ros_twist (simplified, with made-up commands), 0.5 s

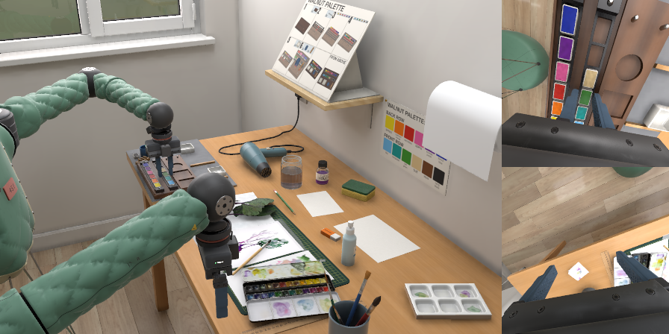R 608 -608 190, 0 0 -100, 0 100 0, 110. L 585 261 45, 0 0 -100, 99 15 0, 27. Base. Camera 483 -1450 857, 21 88 -43, 97 -24 -2

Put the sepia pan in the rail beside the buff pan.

right_twist: {linear: {x: 0.001, y: 0.000, z: 0.000}, angular: {x: 0.00, y: 0.00, z: 0.00}}
right_gripper: {position: 0.110}
left_twist: {linear: {x: 0.001, y: 0.008, z: 0.038}, angular: {x: 0.00, y: 0.00, z: 0.00}}
left_gripper: {position: 0.027}
cmd_vel: {linear: {x: 0.000, y: 0.000}, angular: {z: 0.000}}
